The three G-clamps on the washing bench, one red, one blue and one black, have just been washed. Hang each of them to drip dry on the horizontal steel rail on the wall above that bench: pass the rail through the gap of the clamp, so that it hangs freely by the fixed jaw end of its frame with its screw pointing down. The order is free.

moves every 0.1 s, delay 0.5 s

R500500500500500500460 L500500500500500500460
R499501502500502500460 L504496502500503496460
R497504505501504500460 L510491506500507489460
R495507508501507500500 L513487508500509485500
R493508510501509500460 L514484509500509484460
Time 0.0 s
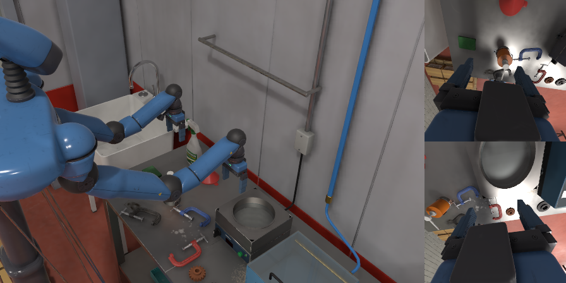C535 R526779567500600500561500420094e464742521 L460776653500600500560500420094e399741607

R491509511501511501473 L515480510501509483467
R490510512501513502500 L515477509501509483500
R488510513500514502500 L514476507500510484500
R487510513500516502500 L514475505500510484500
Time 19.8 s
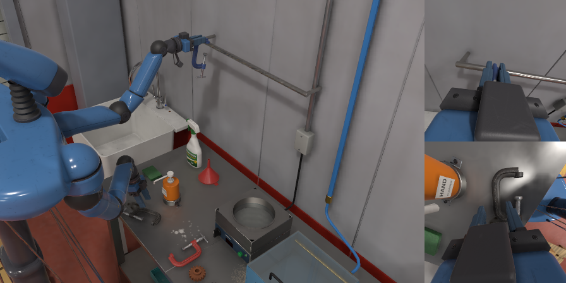C535 R425841606533594490470500405046e406777532 L492673700580503560560499420016e404727624

R506512498501500499500 L521505515
R505512499501500498500 L517504512
R502514499 L510504507
R500513499 L505504503
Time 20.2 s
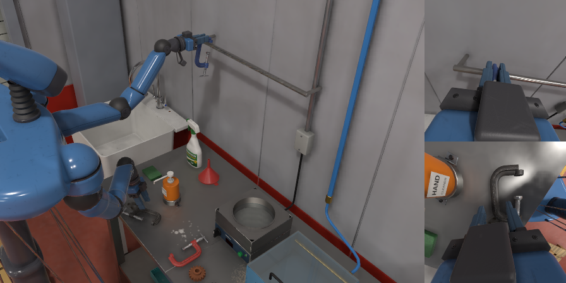C535 R424846605531594489470498405046e406777533 L499674705580503560560499420016e405719624

R499510499 L502503501
R499507500 L500503500
R499505500 L500502499
L499500498
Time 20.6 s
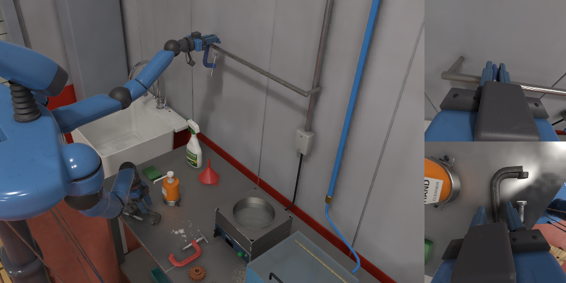C535 R427852605533594489470499405046e406776533 L507677711580503560560499420016e406708625

L499499498
R500502499
R500502499500500500460 L500500500500500500524
R500502499500500500460
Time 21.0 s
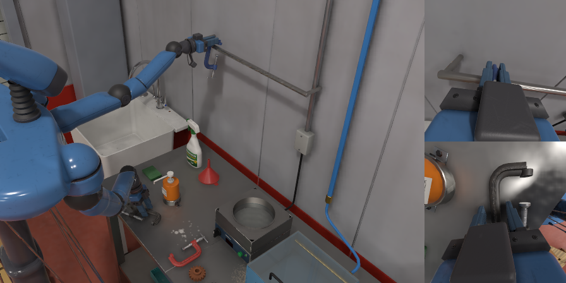C535 R427855605533594489470500405046e406775535 L507679711580503560560499420016e406707624

R500502499500500500460
hold
R500502499500500500468 L500500500500500500500
hold
L500502501
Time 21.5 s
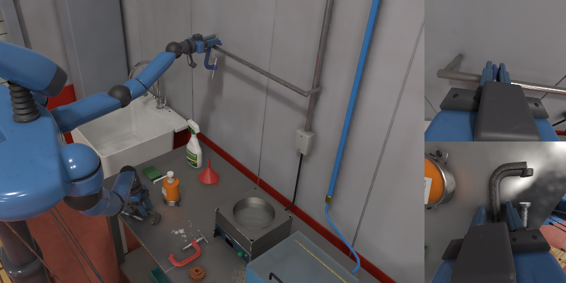C535 R427855605533594490470500405046e406775535 L507679711580503560560499420016e407707624

hold
hold
hold
hold
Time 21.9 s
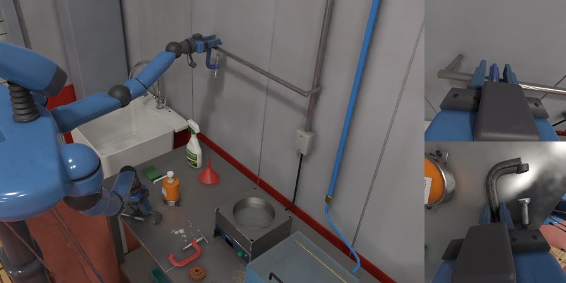C535 R426855605533594490470500405021e406775535 L507679711580502560560499420040e407707624

hold
hold
hold
L501500501
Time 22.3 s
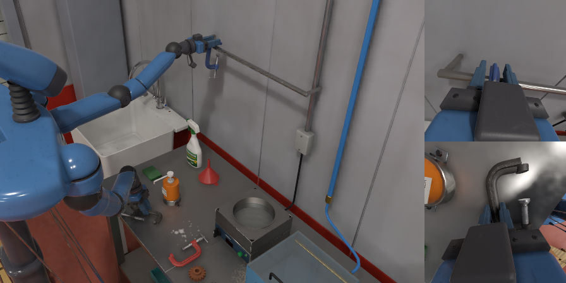C535 R426855605533594490470500405021e406775535 L507680711580503560560499420040e406707624

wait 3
R500497499 L497499498
R500492499 L492498494
R500483500 L486497489
R499474501499500500500 L480496484
R493461502494503500500 L474496479
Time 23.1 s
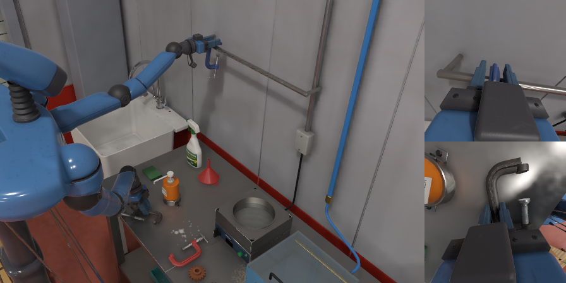C535 R426855605533594490470500405021e406775535 L507680711580503560560499420040e406707624

R488451505488507500500 L470497477
R488446508484508499500 L472495480499502502500
R491446507484507497500 L476491485497504504500
R495453507488504494500 L480487488495506506500
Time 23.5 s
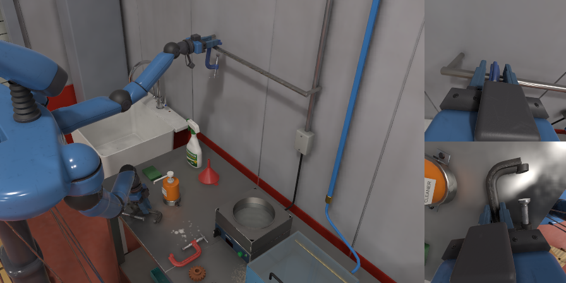C535 R427851605533594490470500405021e406777532 L503679708580503560560499420040e405719624

R498473504 L485487488495508508500
R499490500498501499500 L491489491497505505500
L497496495499502502500
R501498499499500500500
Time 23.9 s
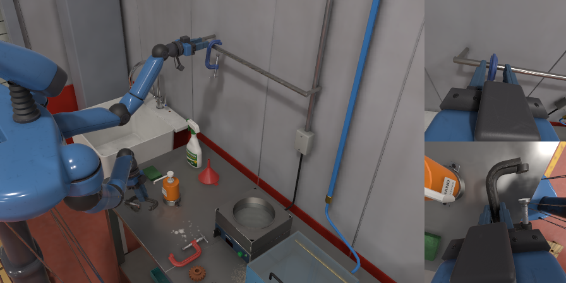C535 R423830607532590471462484409021e404762547 L491677699581505559559499419040e402729624

hold
hold
L499499500
hold
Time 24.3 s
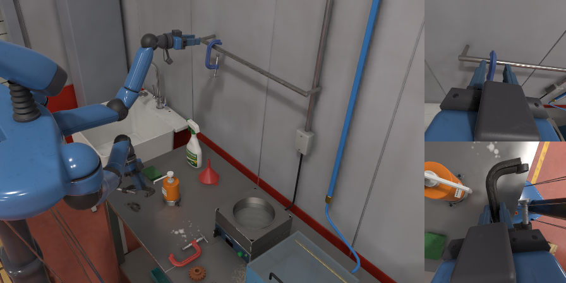C535 R421821608535586463458479412021e403757551 L485673695584515552552499415040e401725627

L499498498
L499497497
hold
L499499499
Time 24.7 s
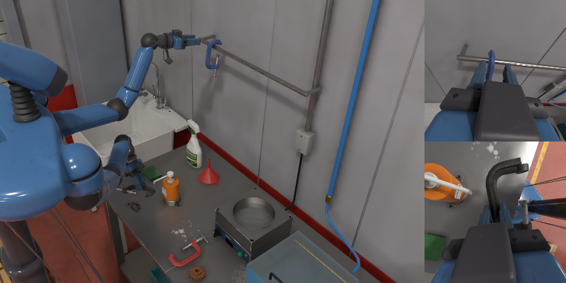C535 R422821608535586462458478412021e403756552 L486673695584515551552499415040e401725627

R499498500
hold
R499495500499501501500
R498485503498503505500 L500496499499502502500
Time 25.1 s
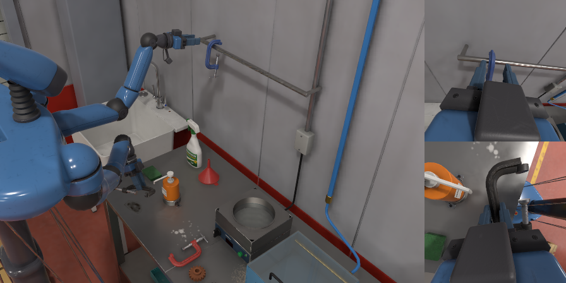C535 R422821608535586462458478412021e403756552 L485672695584515551552499415040e401725627

R498474509499505507500 L500494499497505504500
R503464518501502505500 L498492500496507505500
R509458525504498500500 L497491500496508505500
R516458527506494495500 L496490498496510506500
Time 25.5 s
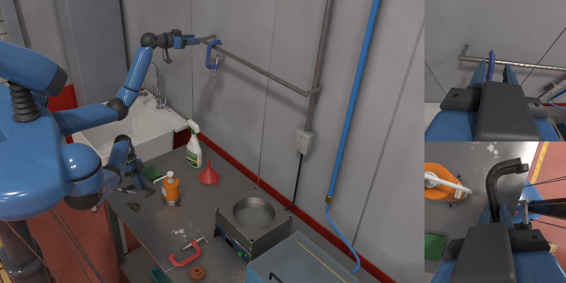C535 R422821608535586462458478412021e404756552 L485672695584515551552499415040e401725627

R520462524508491492500 L494491496496511506500
R523465521509490490500 L493491493496511505500
R525467518508489489500 L493493490496512505500
R526468515508489488500 L491495489496513504500
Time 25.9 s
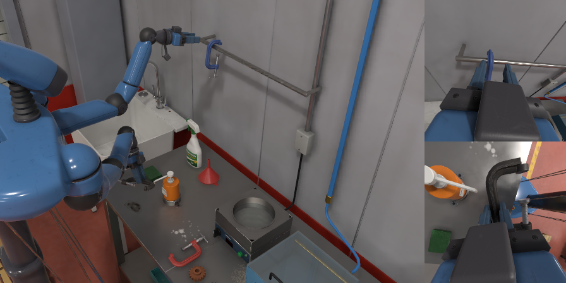C535 R423809614527588462457476413021e406745558 L485670695587523544545498411040e399716630

R526470512509489488500 L490498488496513503500
R526472510508489487500 L490501486496513503500
R525472508508490487500 L490503484497513502500
R524472506508490487500 L489504483498513500500
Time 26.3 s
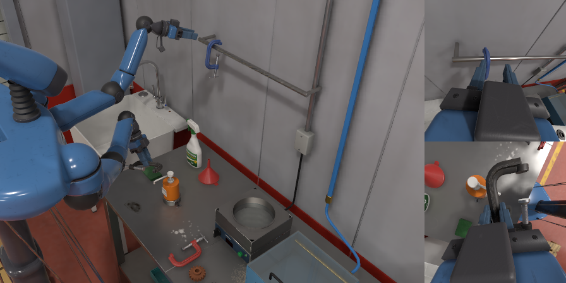C535 R432793625543588478467492406021e406746558 L483666693591532527530496405040e396704634

R524472504508490487500 L489507481498513499500
R523473502508490487500 L490509479498513498500
R521473501507490487500 L490511477498512497500
R519474501507490486500 L491514475499512497500
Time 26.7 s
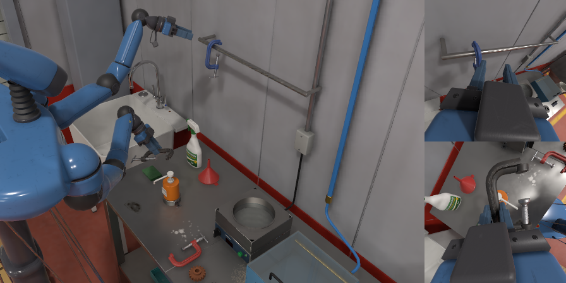C535 R444780631561579498484510402021e407754553 L479666688592538506510491401040e392700637

R518474499508490486500 L491516474499511496500
R516474497508490487500 L491517472499510495500
R514474497508490487500 L490519470500510495500
R512475496507490486500 L491519469500510494500
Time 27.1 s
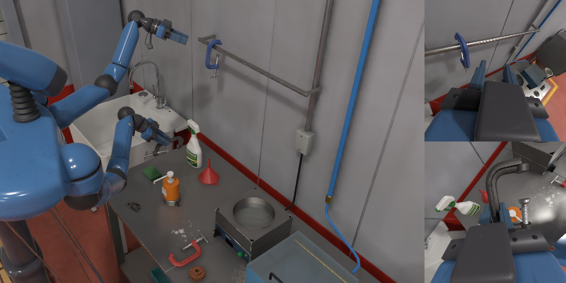C535 R455768633574565518503523403021e409762547 L474670679592536487491488401040e389707639

R509475494507490486500 L491520469500509494500
R507475493508490486500 L491521468500508494500
R505476493508490486500 L490521468499507493500
R503477493508491487500 L490521468499507493500
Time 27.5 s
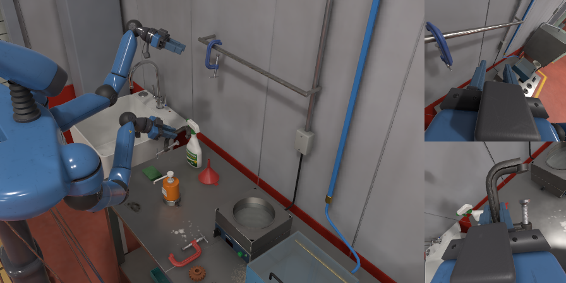C535 R462758633580548535522531408021e410768542 L470677669591531474476488404040e388717639

R502477492508491487500 L491521468500507493500
R500478492508490486500 L491520468500506494500
R498479492508490486500 L492520470500505494500
R497480491508490486500 L492518472499504494500
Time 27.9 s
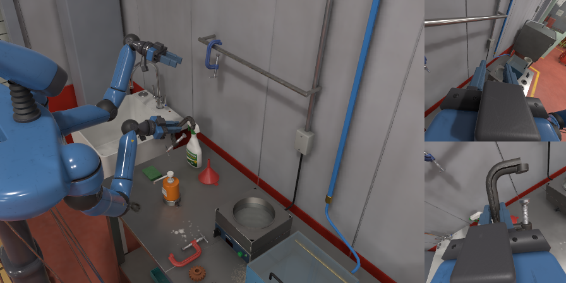C535 R467747630580523555546535418021e412778531 L466687654589521461461492408040e386739634

R496481492508490487500 L492516474499504495500
R495482492508491486500 L492515476500504496500
R494483493508491486500 L493513479500503496500
R494486494507492488500 L495510484500502496500
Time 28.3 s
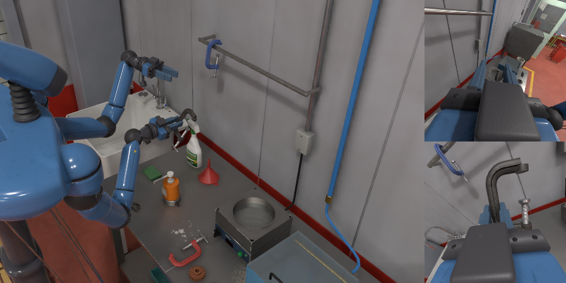C535 R468737627573500568564533431021e414784522 L462696641587512452453495412040e383754626

R495489495506494491500 L496507488500502497500
R497493497503497495500 L498504493
R498497499501499498500 L499501498
hold
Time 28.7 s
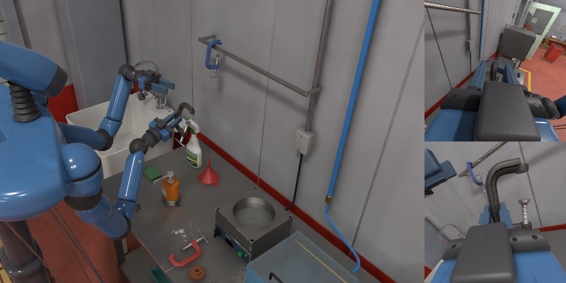C535 R466729624560477576580525445021e415788514 L458704630585505448448499415040e380765619

hold
hold
hold
L500500499
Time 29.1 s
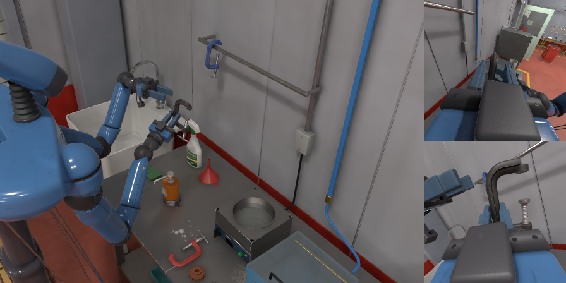C535 R465726622551466579586520453021e416789511 L457707625584502446446500416040e379768616

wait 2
L501499499
L506499496499500501500
L512499492498501502500
L518500487499501501500
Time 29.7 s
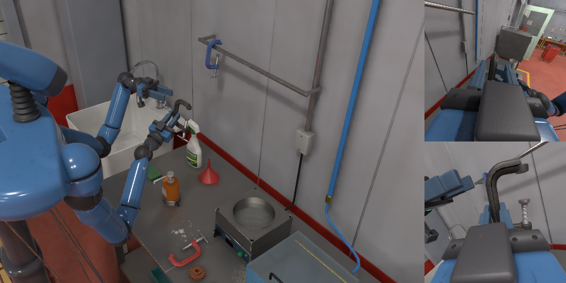C535 R465726622551466579586520453021e416789511 L457707626584502446446500416040e379768616

L522500485
L523500484
L521500485
L517500488
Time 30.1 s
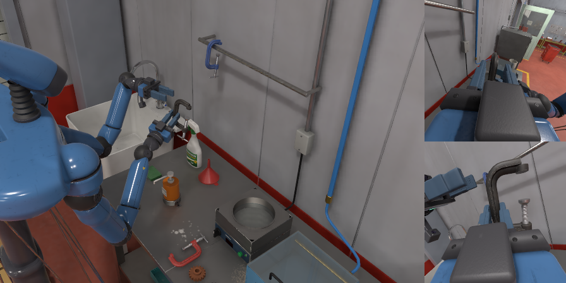C535 R464726623551466579586520453021e416789511 L460707624584503445445498416040e381767615

L512499491
L507499494
L504500497
hold
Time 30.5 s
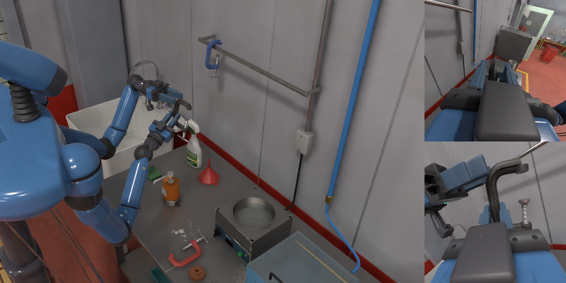C535 R465726622551466579586520453021e416789511 L470707617584503445445498416040e386766612

hold
L499499499500500500460
hold
hold
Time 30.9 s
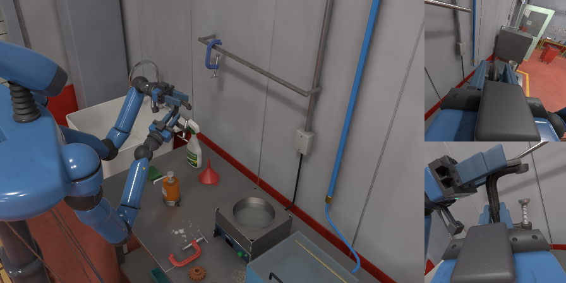C535 R465726622551466579586520453021e416789511 L475707615584503445445498416040e388766610

hold
hold
hold
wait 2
R500499500501500499517
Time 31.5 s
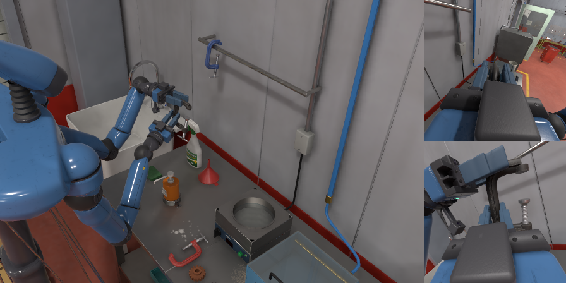C535 R465726622551466579586520453021e416789511 L475707615584503445445498416019e388766610

hold
R499499499500500500500
R499499499
hold
hold
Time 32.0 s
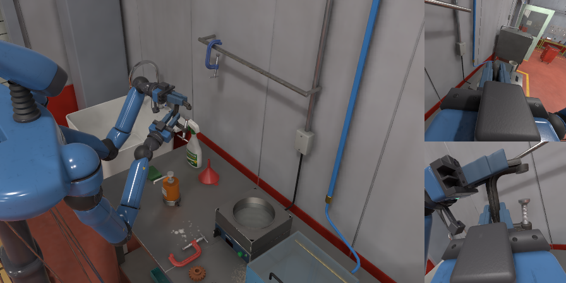C535 R465726622551466579586520453021e416789511 L475707615584503445445498416016e388766610

R499501498
R496502494
R493504489
R490505484
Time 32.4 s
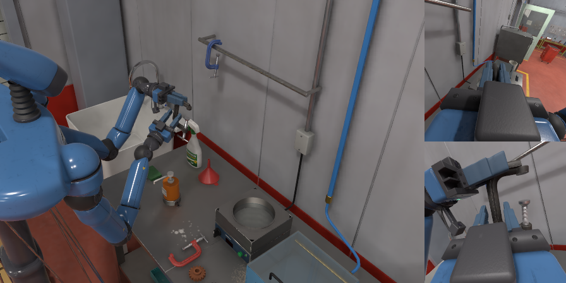C535 R465726622551465578586520453038e416789511 L475708615584503445445498416016e388766610

R487508480 L500497501500499500500
R485509477 L503495505500497500500
R490513477499500501500 L505492509500495500500
R500519479496502504500 L507491513500493500500
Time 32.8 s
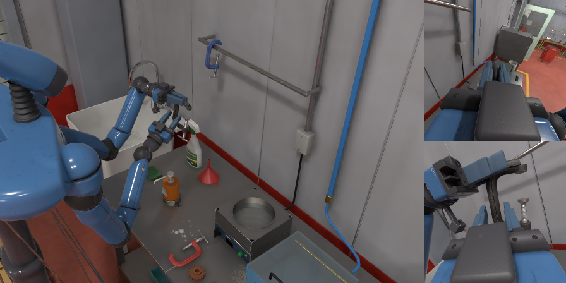C535 R463727620551465579586520453038e415790509 L475708615584503445445498416016e388766610

R510526481493503507500 L509490517500491500500
R516532483491504509500 L510488520500489500500
R518537483489505511500 L511487522500488500500
R518541482488504512500 L511486524500488500500
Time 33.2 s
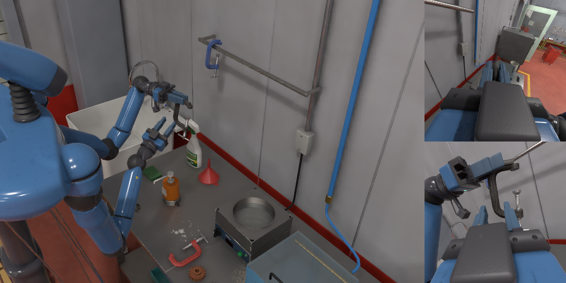C535 R458732611551466579586520453038e411793498 L476706617586503449449498414016e389765611

R518545481487504512500 L512485525500487500500
R517547480487504511500 L512485526500486500500
R515549479486504511500 L512484527499485500500
R514550478486504512500 L513484528499485500500
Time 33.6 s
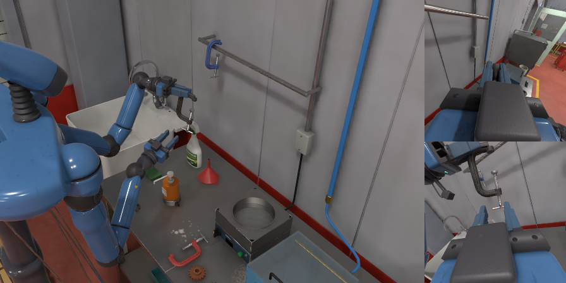C535 R464746603559485579580525445038e410795490 L481702626593504463463498407016e391762612

R513549477486503512500 L513484529500485500500
R511549475485503511500 L512484529500485500500
R510549473486503511500 L511483529500484499500
R509548471486503512500 L511483529500484500500
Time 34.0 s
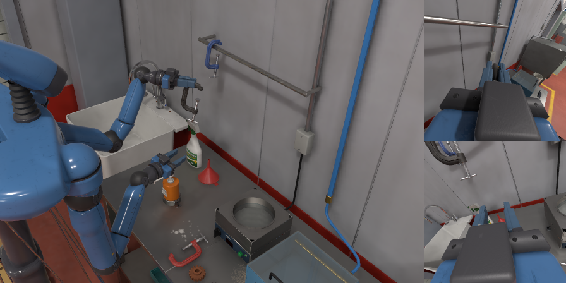C535 R472767594564512576572526435038e408796483 L487696638598504483483498401016e394757614

R508547470485502512500 L510483528500485500500
R506546468486502511500 L510483528500485499500
R506544467486502511500 L509484528500485499500
R506543465485502512500 L508484526500485500500
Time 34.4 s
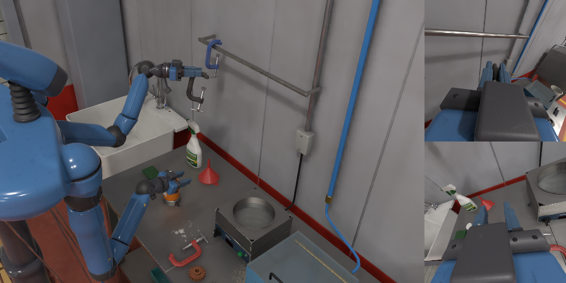C535 R476787585563536569565523428038e407796479 L492690650600504503503498400016e397752615

R505541464486502512500 L507484525500486500500
R504539464486502512500 L507485523500487500500
R503536464486502512500 L506486522500488500500
R503532465486502512500 L504487520501489499500
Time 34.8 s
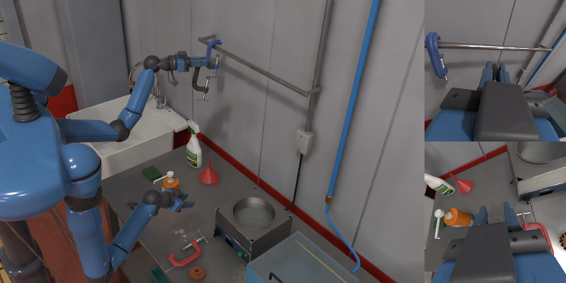C535 R480811569556563554558517421038e404796474 L498683665596503528528498404016e403743616

R502528467486502512500 L503489518501490499500
R502524470487501511500 L503490516500491500500
R501520474488501510500 L502491513500493500500
R500515478490501509500 L501492509500494500500
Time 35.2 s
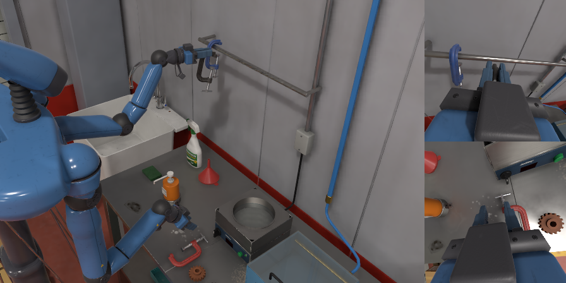C535 R482829553543582537553510416038e404796474 L502677676588504547547499412016e408734615

R500508485494501506500 L500494505
R500502494
R499500499499500500500 L498497500501499500500
hold
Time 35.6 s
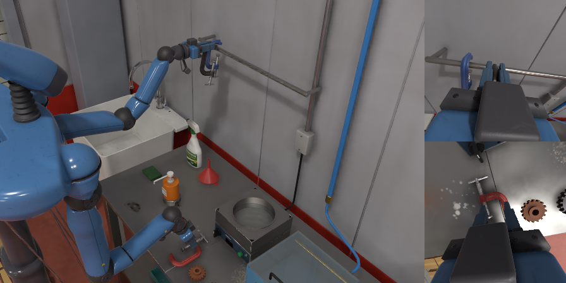C535 R483839541530593521551504414038e406796476 L503673683582503557557499418016e410729615

hold
R500502499 L507499505
R500505499 L515500511
R500508499 L519502514
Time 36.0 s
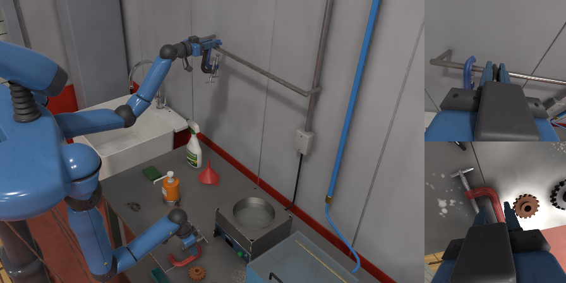C535 R483843536523596514550500413038e408796478 L504672685579503561561500421016e411726615

R500509499 L520505515
R500511499 L520507515
R500513499500500500500 L518506514
R500514498 L513506510
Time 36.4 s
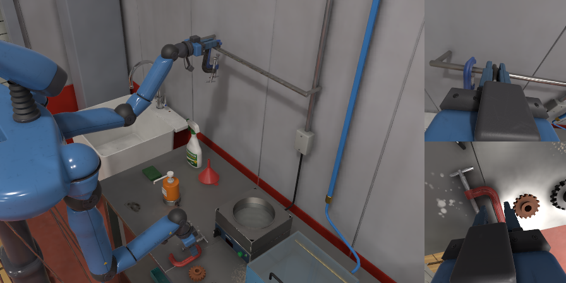C535 R483844536523596513550500413038e408796478 L507672688579502561561500421016e412722616

R500514499 L507505505
R499512499500500500500 L503505502
R499509499 L501503500
R499506500 L500502500
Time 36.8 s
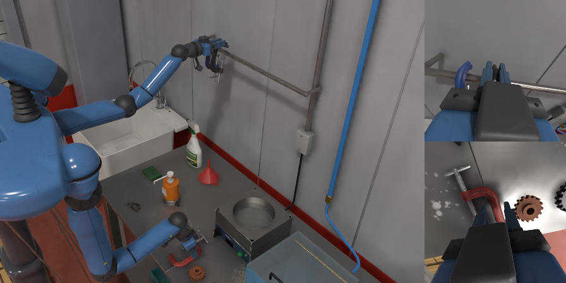C535 R484849536523597513550500413038e408796478 L517676695579502561561500421016e413711616

R499503500 L499501499
L498500499
L499500499
hold
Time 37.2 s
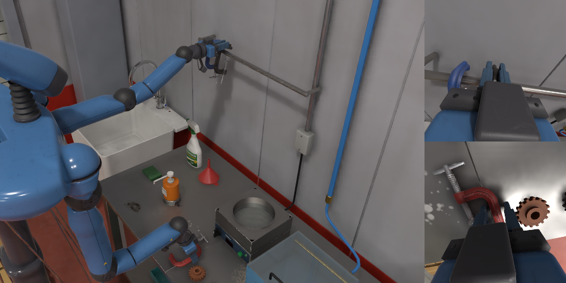C535 R484854536522597513550500413038e408796478 L519678697579503561561500421016e413707617

R500500499500500500462 L500500499500500500524
hold
hold
hold
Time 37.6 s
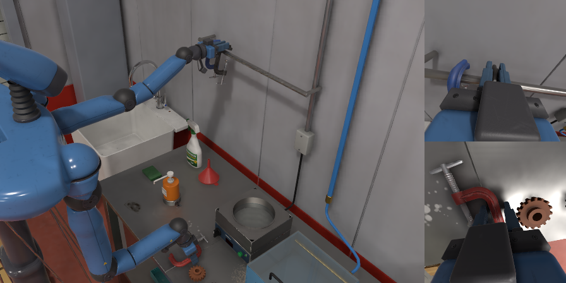C535 R484856536523597513550500413038e408796478 L519679697579502561561500421016e413707617

R500500500 L500501500
hold
hold
hold
hold
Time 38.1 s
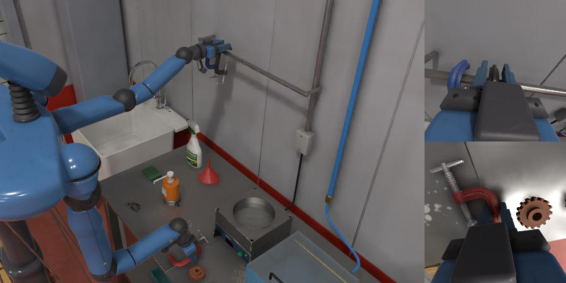C535 R484856536523597513550500413021e408796478 L519679697579502561561500421040e413707616

hold
R501501501 L500500501
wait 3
R501497501 L497499498
R500491501 L492498494
R500482501 L485498489
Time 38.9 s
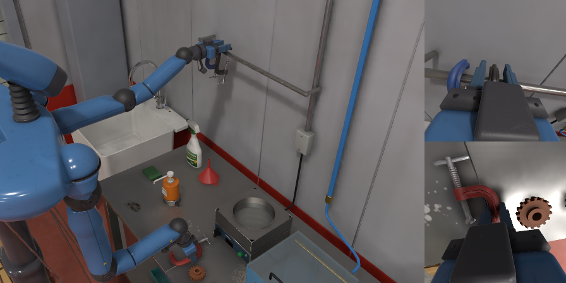C535 R484856536523597513550500413021e408796478 L519679697579503561561500421040e413707617

R499476501501501501500 L479496484
R492474504502504506500 L473496480
R486475509504507511500 L470497477
R485476515506510513500 L472500476
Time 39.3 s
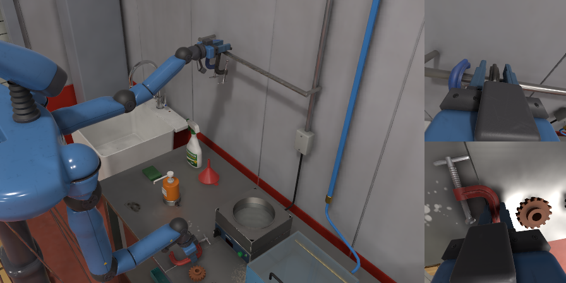C535 R484855536522597513550500413021e408796478 L518679696579503561561500421040e413711617

R486476520506511514500 L475502476500501500500
R488476524506511515500 L477504476
R491475528506511515500 L479504476500502500500
R493474530505511515500 L481505476
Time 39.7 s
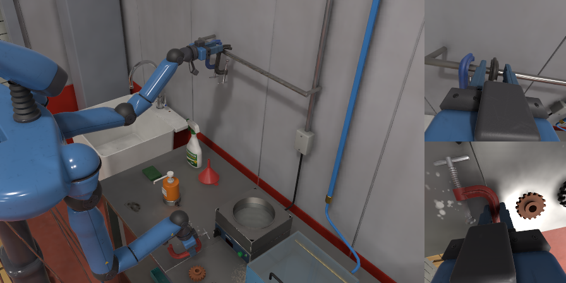C535 R481844538515598514545506411021e410796480 L506678688579503561561500421040e411728615

R494473533505511515500 L482506476500502500500
R496472535505511514500 L484506476500503499500
R497471536505511514500 L486507476500503499500
R499469537506511514500 L488508476500503500500
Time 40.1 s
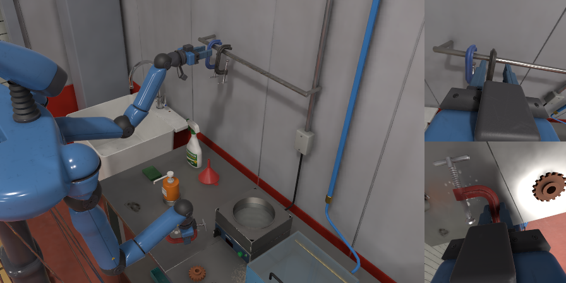C535 R476836547499598520528520406021e415796484 L497680678580503560560500420040e409738613

R500467537506511514500 L489508477
R501465536505511514500 L489508477500503500500
R502463535505511514500 L490508477500503500500
R503460535504511515500 L491508478500503500500
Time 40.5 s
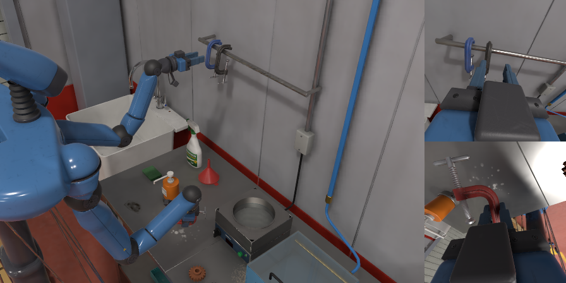C535 R474823564480593529504531405021e428791496 L488683666582502557557499418040e405749608

R503458534504511515500 L491509478500503500500
R503456533504510514500 L492509479500503500500
R503455532504510514500 L493509479500503500500
R503453531503511515500 L493509479500503499500
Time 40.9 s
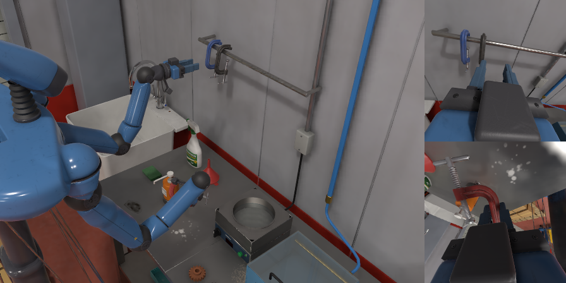C535 R474808580466585540480535409021e438785506 L484687656585502553553499415040e403756604

R503452529503511515500 L493509480500504499500
R503451528503511514500 L494509481500504500500
R503451527503511514500 L494510481500503500500
R504452526504511514500 L495510481500503500500
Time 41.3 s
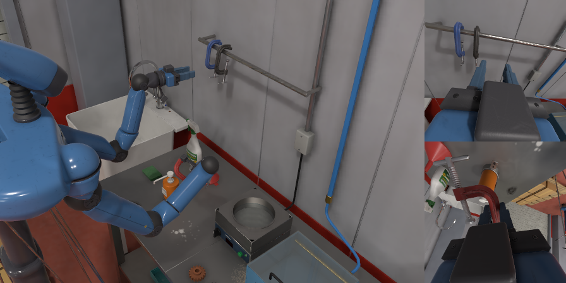C535 R476790595455574550458532415021e448776515 L480691647587502549549499413040e400762600

R504453525503510514500 L496509482500503500500
R504453523503510515500 L496509484500502500500
R503454522503511515500 L496509485500502500500
R503457521503511514500 L497510486500503500500
